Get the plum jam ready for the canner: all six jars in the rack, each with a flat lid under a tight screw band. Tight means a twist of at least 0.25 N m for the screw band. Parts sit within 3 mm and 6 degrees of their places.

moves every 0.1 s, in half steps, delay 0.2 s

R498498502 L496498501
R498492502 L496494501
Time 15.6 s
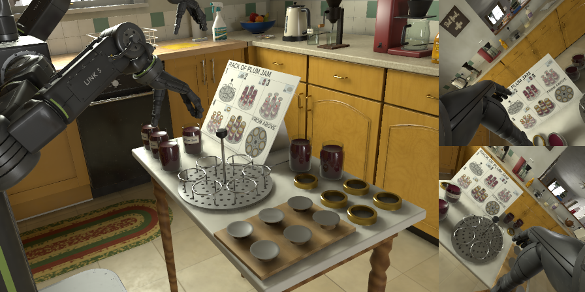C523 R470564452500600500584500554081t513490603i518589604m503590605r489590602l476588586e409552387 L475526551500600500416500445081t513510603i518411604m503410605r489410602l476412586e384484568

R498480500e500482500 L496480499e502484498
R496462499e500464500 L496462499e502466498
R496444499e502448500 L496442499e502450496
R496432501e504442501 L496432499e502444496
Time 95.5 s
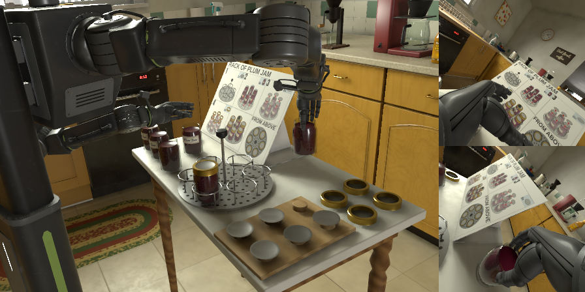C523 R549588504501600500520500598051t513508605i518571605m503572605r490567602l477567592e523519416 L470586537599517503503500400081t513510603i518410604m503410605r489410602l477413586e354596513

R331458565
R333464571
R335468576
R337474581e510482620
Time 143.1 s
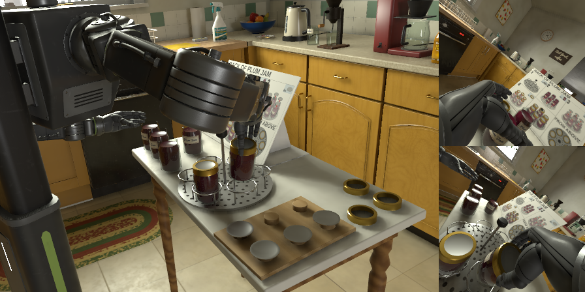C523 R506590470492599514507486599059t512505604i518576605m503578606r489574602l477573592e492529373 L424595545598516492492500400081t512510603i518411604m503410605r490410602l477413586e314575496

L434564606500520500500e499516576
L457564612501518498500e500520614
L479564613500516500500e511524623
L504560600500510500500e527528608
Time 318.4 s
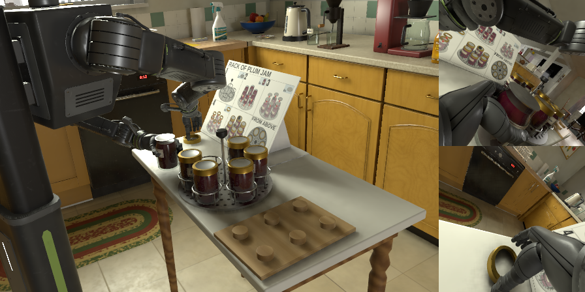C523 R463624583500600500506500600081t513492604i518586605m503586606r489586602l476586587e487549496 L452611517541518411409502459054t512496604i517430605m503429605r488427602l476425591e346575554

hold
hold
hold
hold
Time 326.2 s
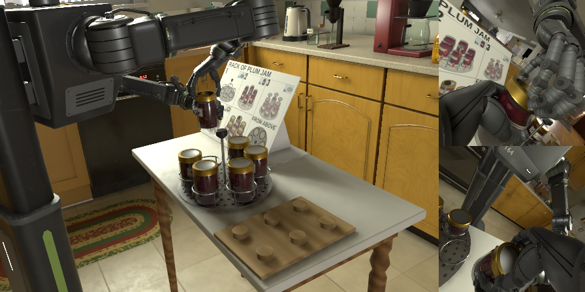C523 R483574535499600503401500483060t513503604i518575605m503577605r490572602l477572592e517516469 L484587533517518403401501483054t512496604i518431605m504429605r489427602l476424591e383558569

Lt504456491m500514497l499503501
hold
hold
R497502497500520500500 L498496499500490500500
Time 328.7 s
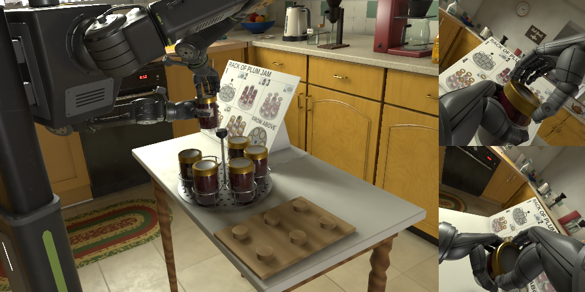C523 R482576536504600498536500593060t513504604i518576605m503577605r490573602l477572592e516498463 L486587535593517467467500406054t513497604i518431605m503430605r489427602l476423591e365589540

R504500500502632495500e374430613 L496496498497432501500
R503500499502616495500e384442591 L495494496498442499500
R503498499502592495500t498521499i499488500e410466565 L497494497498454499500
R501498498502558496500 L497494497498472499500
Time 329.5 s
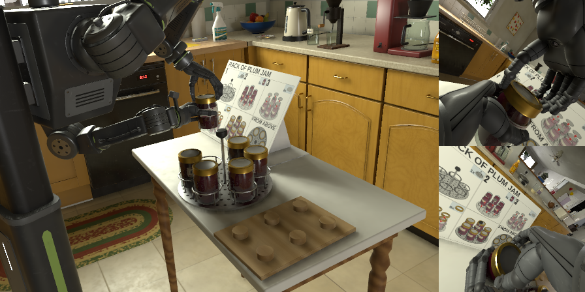C523 R483576537504600497600497509061t513502604i518575605m503576605r490572602l477572592e490485488 L486587537596517522523499403054t513497604i518431605m503430605r489427602l476423591e378597515

hold
Rt500516500i500493500m500496500r500498500
R499500497500496500500t500505500i500498500m500499500r500499500
R497498497500480500500t500499500i500501500m500501500r500501500l500501500
R496498498497456501500t500499500i500502500m500502500r500502500l500502500
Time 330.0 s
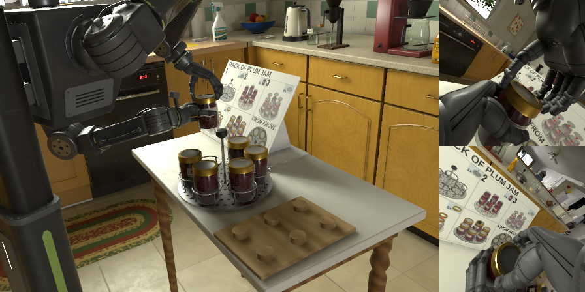C523 R483576537504600497600496507061t513502604i518575605m503576605r490572602l477572592e490485489 L486587537596517523524499403054t513497604i518431605m503430605r489427602l476423591e378597514

R497500497497424501500t499499500i500502500m500503500r500503500l500502500 L499498497500508500500
R495500496496396500500t499499500i500503500m500503500r500503500e570512439 L499498497500516500500
R495498496496378500500t499495500i500506500m500506500r500508500l500505499e596528416 L499498497500528500500t501456491l501501500
R493498495497368503500t499491499i500509500m500508500r500510500l500510496e613550397 L498498499500538500500
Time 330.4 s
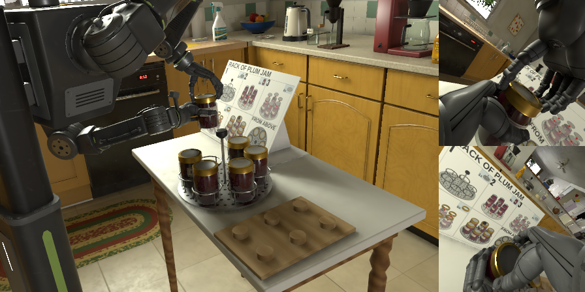C523 R483576537504600497597497524065t514499604i518577605m503578605r490573602l477574592e492484486 L486587537596517523523499403054t514497604i518431605m503430605r489427602l476423591e378597514

R495496496497366503500t500494500m500506500r500509500l500510496e609560386 L498498499500544500500
R495496496499364502500t500498500r500506500e598564382 L498498499500548500500
R496496494499364502500l499503499e584566384 L498498499502550501500
R498496495499364502500e563560401 L498496499503550499500
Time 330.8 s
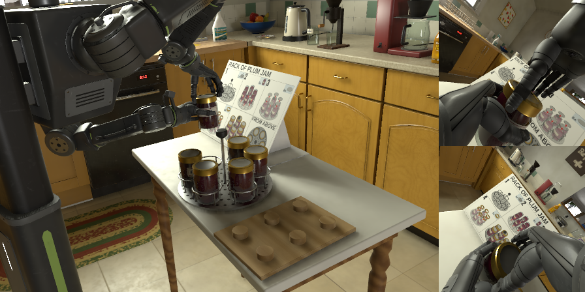C523 R482576537505600496562500579081t513491604i518586605m503586605r490584602l477583588e507488473 L486587537598517506507499400054t514497604i518431605m503430605r489427602l476424591e373596521

R501496494499372502500e545550424 L496496498503546499500
R502496496501382503500 L496496498500544500500
R503494499503390503500 L496498500500540500500
R501494503503394503500 L496498500500540500500t500456490l501501500
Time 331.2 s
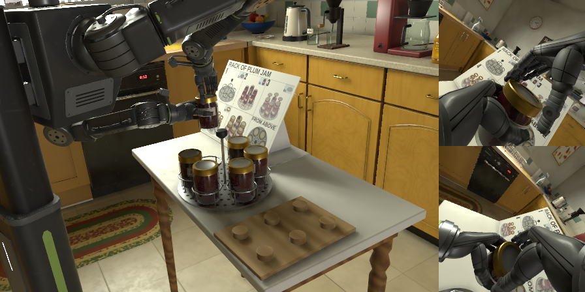C523 R482576536506600496495504600081t513492604i518586605m503586605r490586602l476585588e518497458 L487587536597517481481500402054t514497604i518431605m503430605r489427602l476424591e367592533

R501492503502392505500 L496498500502540501500
R502494501500384504500 L497498501502542501500
R501496498498376505500e504584535 L497498501502546501500
R499496497497370507500 L497498501502548501500
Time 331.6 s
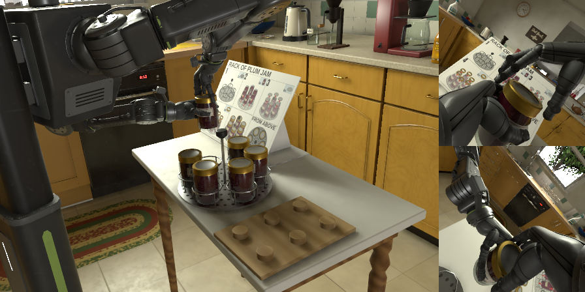C523 R483576536507600498442505581081t513492604i518586605m503586605r490586602l476585588e520503455 L486587535591516461461500408054t514497604i518431605m503430605r489427602l476424591e364587543

R497496497495368507500 L497498503502548501500
R496496498495382507500e470532583 L497496503500542500500
R496496498496404505500e467510580 L497496503500534500500
R499496497497436503500 L497496503500524500500
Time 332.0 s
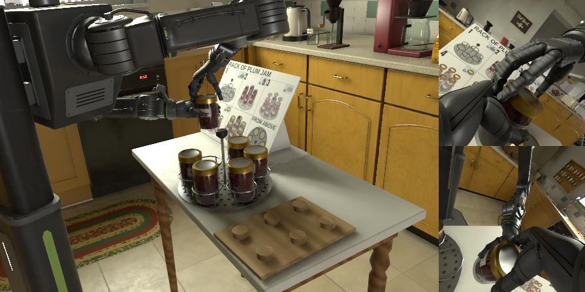C523 R483576536505600500404505528081t513492604i518586605m503586605r490586602l476585588e520515462 L486587534579517441440501420054t514496604i518431605m503430605r489427602l476424591e364578555

R499496497499464502500e484492532 Lt499456490
R499498497 L496498498502506501500
hold
hold
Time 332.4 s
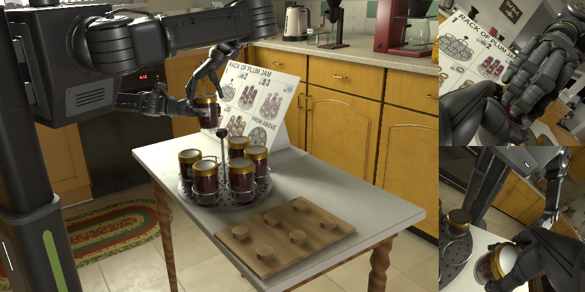C523 R483576536502600500401502485081t513492604i518586605m503586605r490586602l476585588e516516471 L486587534569516429428501430054t513496604i518431605m503430605r489427602l476423591e366572561

hold
R499500497t500504500i499499500m500498500r500499500l500498501
R498500495499502497500t500507500i499496500m500495500r500496500l500496502
Rt500507500m500495500l500496502
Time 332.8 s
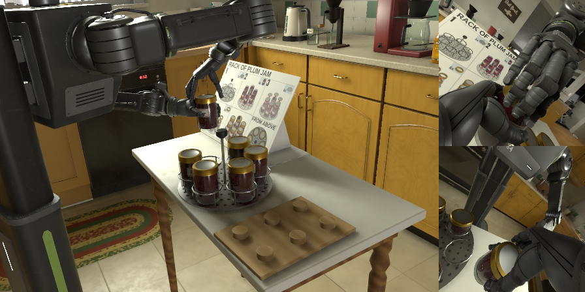C523 R483576536502600500401502483081t513492604i518586605m503586605r490586602l476585588e516515472 L486587534568517429428501431054t512497604i518431605m503430605r489427602l476423591e366572561

Rt500506500i500495500m500495500r500496500l500496502
R499498497t500507500i500495500m500495500r500496500l500496502
Rt500507500i500495500m500495500r500496500l500496502
Rt500502500i500496500m500495500r500496500l500496501
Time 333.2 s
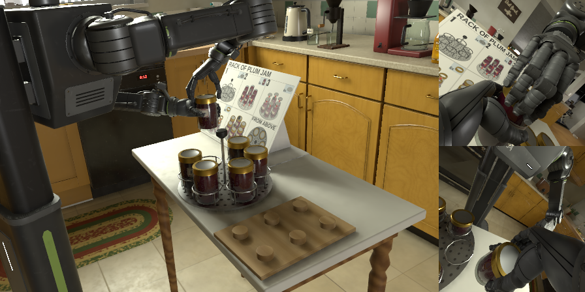C523 R483576535503600499401503484067t513501604i517581605m503580605r490582602l476579590e516515471 L486587534568517429428501431054t512496604i518431605m503430605r489427602l476423591e366572561

Rt500508500m500498500r500494500
Rt501523499i500490501m500495500 Lt502456490
Rt502537494i500483500m500491499
R499498497500502500500t503540491i500480499m500488499 L498496499500498500500
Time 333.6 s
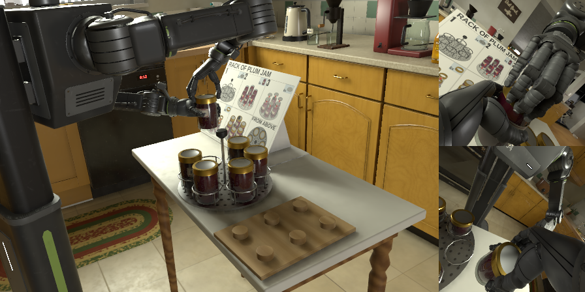C523 R483576535503600499401503484062t513503604i517578605m503578605r490575602l477572593e516515471 L486587534568517429428501431054t512497604i518431605m503430605r489427602l476423591e366572561

R497498497500518500500i499479499m500487499r500495500 L500496500500488500500
R496500498501540498500 L501496498500474500500
R495500498501572498500e521486452 L499498497499456502500e488558442
R493500495503598499500r501495500 L500498496499440502500
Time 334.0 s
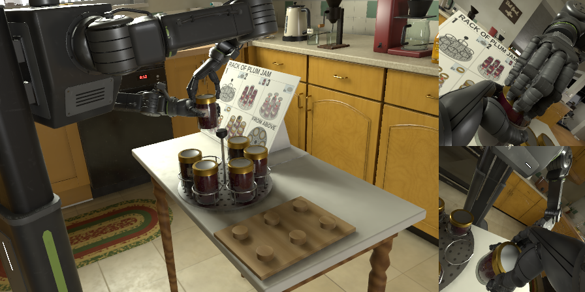C523 R483576535503600499401503488060t513506605i518577605m503579605r489574602l477572593e516515471 L486587534570517431430501429054t512497604i518431605m503430605r489427602l476423591e366572561

R493500495503614499500e523462427 L498496495497430501500e498586390
R493500497504622502500e515444432 L497496497498424499500
R494500499504622502500 L496496498498422499500t503457491
R493500501506620501500t500538491i499478499m501487499l500502499e488410473 L496496500498422499500e537566361
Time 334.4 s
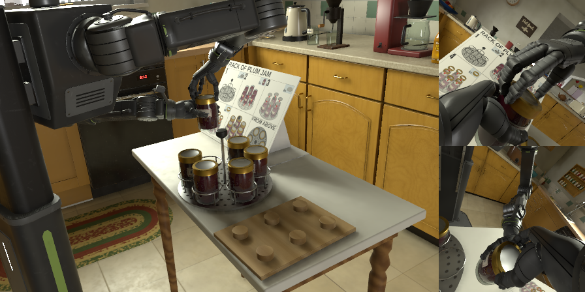C523 R483576535505600498407505537059t514506605i518577605m503578605r490574602l477572593e520512462 L486587535587517454453500412054t512496604i518431605m503430605r489427602l476423591e364582550

R493498501506610501500 L496494500497426501500
R492498499505596502500e458396516 L496494500497434501500
R492498499505584504500e472438514 L495494498498442499500
R492498499503568503500e494486504 L495494498500454500500
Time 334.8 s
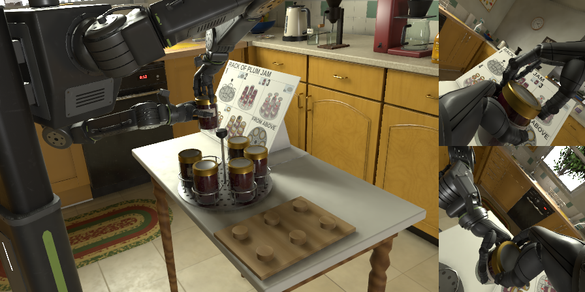C523 R483577535505600497447505585059t514506605i518577605m503578605r490574602l478571593e519499457 L487587536598517491491499400054t512496604i518431605m503430605r489427602l476423591e368593529

R496498500503550503500e509518495 L497496497500466500500
R497500501504536502500 L499496497500478500500
R497500501502528501500e514532493 L499496497498484499500t504456490l500501500
R497500501503524499500 L496496498498486499500
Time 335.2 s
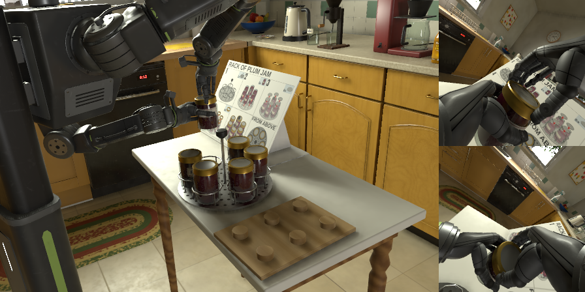C523 R482576535502600497479503598059t513506605i518577605m503579605r490574602l478571593e516492458 L486587537598517514514499401054t512496604i518431605m503430605r489427602l477423591e374596516

R497498501503522499500e513534495 L496496498498486499500
R497500501503520499500 L496496498
R497500501500518500500
R499500502500516500500
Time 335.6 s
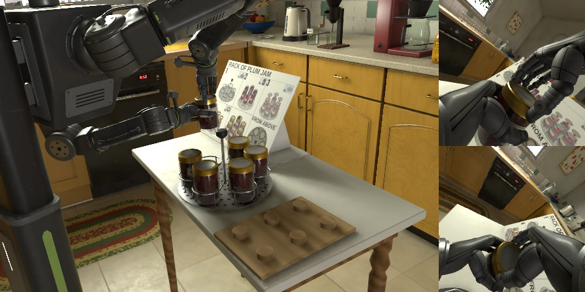C523 R482576535502600498492502600059t513506605i518577605m503579605r490574602l478571593e518496457 L486587537596517521522498402054t512496604i518431605m503430605r489427602l476422591e377597513

R497498501502516501500
R497498501503516499500
R497498501503516499500
R497500501503516499500
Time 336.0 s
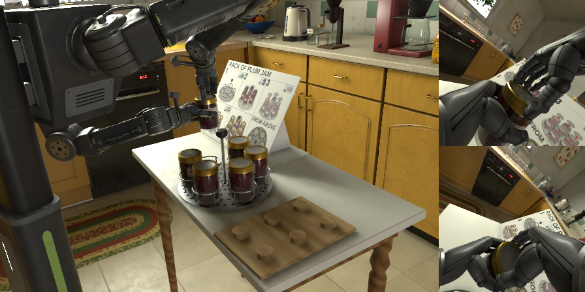C523 R482576536502600498501502600059t513506605i518577606m503579605r490574602l478572593e518498457 L486587537596517523523498403054t512496604i518431605m503430605r489427602l476422591e377597512

R497500501502514501500
R497500501502514501500 Lt504457491l500502501
R497500501502514501500
R498500499501516498500
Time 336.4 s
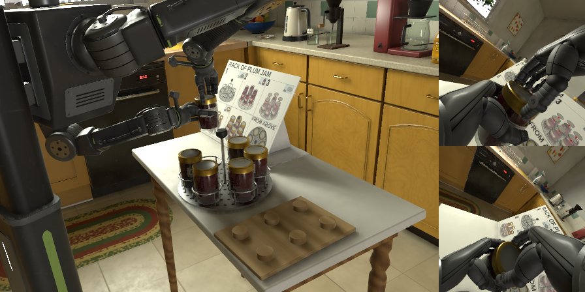C523 R482576536502600498509502600059t513506605i518577606m503579605r490574602l477572592e519499458 L486587537596517523523498403054t512496604i518431605m503430605r489427602l476422591e377597512

R498500499501516498500
R497500501501524498500
R497500501503532499500
R497500501502540501500
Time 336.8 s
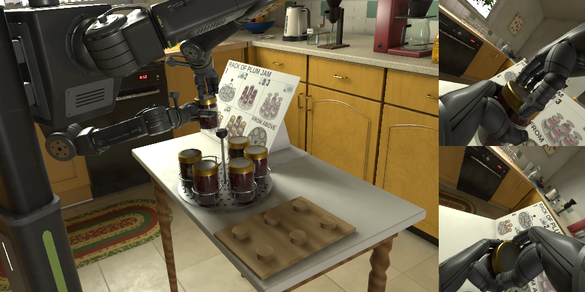C523 R482576536502600498517502599059t513506605i518577606m503579605r490574602l477573592e519500459 L486587537596517523523498403054t512496604i518431605m503430605r489427602l476423591e377597512

R497500501503542499500
R499500502503544499500e488502532
R497500501503544499500
R497500501503540499500 L496496498500498500500t505456491i499526495m501514496
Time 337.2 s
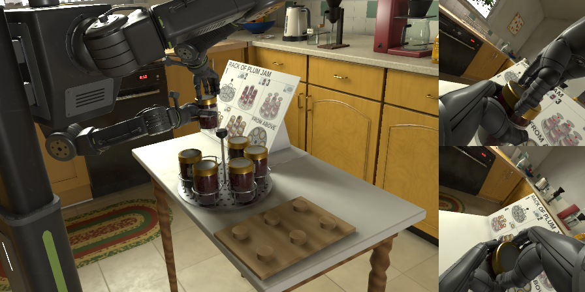C523 R482577536501600498536501593060t512506605i518577606m503579605r490574602l477573592e518501461 L486587537596517522523498403054t512496604i518431605m503430605r489427602l476423591e377597512

R496498498500498500500 L496498498500500500500
Rt509539491i497480499r500494500
hold
hold
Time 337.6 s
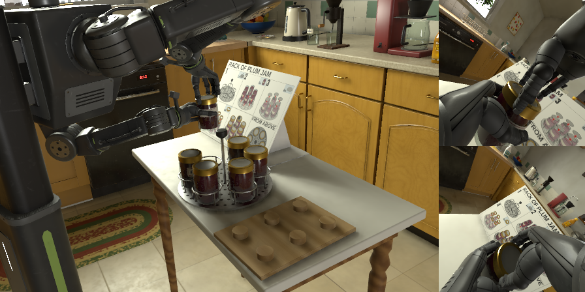C523 R481577536501600498548501588059t507505604i519576606m504579605r490576602l477573592e516501465 L486587537596517522522498403054t512496604i518431605m503430605r489427602l476423591e377597512

Rt508539491
L497496501
R498498499501510498500
R498498499501522498500
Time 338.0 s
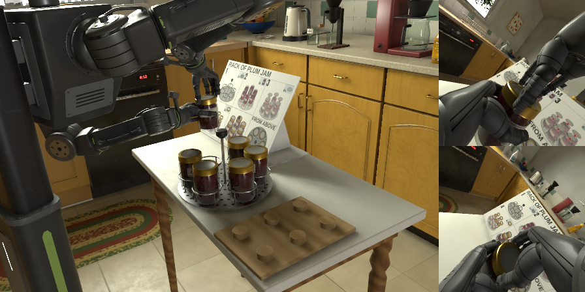C523 R482577536501600498543501590060t511505604i518577606m504579605r490575602l477573592e517501463 L486587537596517522522499402054t513496604i518431605m504430605r489427602l476423591e377597512

R497500501501532498500
R497500501502538501500
R497500501502540501500t510539491e486500531
R500500500503542499500e480490535
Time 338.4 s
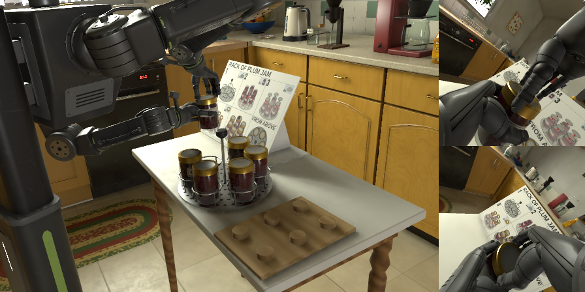C523 R482577536501600498551501586060t509505604i518577606m504579605r490575602l477573592e517502465 L486587537596517521522499402054t512496604i518431605m504430605r489427602l476423591e377597512

R498498499500496500500t513539491e501502498 L498496499500498500500
Rt515539490
Lt506456491
hold
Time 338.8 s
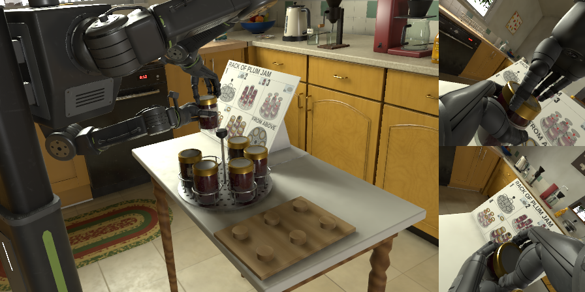C523 R481577536501600499560501580060t508506604i519576606m505579605r490576602l477573592e515501469 L486587537597517520521499402054t512496604i518431605m504430605r489427602l476423591e377597513

Rt513539490m499486499r500494500
L496500498500498500500t504466495i500520497m500511497r500506499
Ri496479499 Lt501488500i500507500m500504499r500502500l500501500
Lt500501500i500499500m500499500r500499500l500499500
